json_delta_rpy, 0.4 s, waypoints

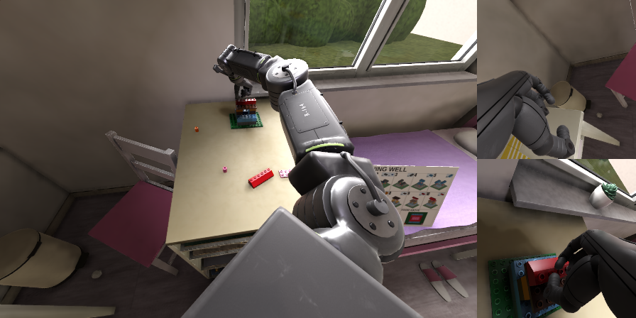R 602 -568 929, -1 9 -100, 8 -99 -9, 2, tips 15 30 89, 15 51 90, 6 37 56, -8 33 51, -18 33 46. L 502 377 987, 0 -1 -100, -100 -10 0, 22, tips 14 -16 90, 13 -63 92, 5 -37 63, -8 -34 55, -18 -33 50. Base. Head -45 48. Camera 109 -56 1293, 47 -48 -74, -71 -71 0

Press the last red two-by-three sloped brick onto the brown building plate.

{"right": {"position": {"x": -0.3, "y": 1.3, "z": 1.4}, "rotation": {"roll": -0.3, "pitch": 0.0, "yaw": 0.0}, "grip": 0.13, "thumb": {"thumb_x": -0.8, "thumb_y": -6.6, "thumb_z": 1.4}, "index": {"index_x": -0.9, "index_y": 4.8, "index_z": 1.5}, "middle": {"middle_x": 0.0, "middle_y": 0.1, "middle_z": 5.9}, "ring": {"ring_x": -1.0, "ring_y": 0.5, "ring_z": 4.4}, "little": {"little_x": 0.1, "little_y": 0.0, "little_z": 4.6}}, "left": {"position": {"x": 0.6, "y": 0.0, "z": -0.6}, "grip": 0.28, "thumb": {"thumb_x": 0.7, "thumb_y": 0.5, "thumb_z": -0.3}, "index": {"index_x": -0.4, "index_y": 0.0, "index_z": -0.1}, "middle": {"middle_x": 0.0, "middle_y": 0.0, "middle_z": -0.7}, "ring": {"ring_x": 0.0, "ring_y": 0.1, "ring_z": -0.1}, "little": {"little_x": -0.6, "little_y": 0.0, "little_z": -0.5}}, "base": {"forward": 0.0, "left": -0.1, "turn_left": 0.0}, "head": {"pan": 0.7, "tilt": -0.1}}
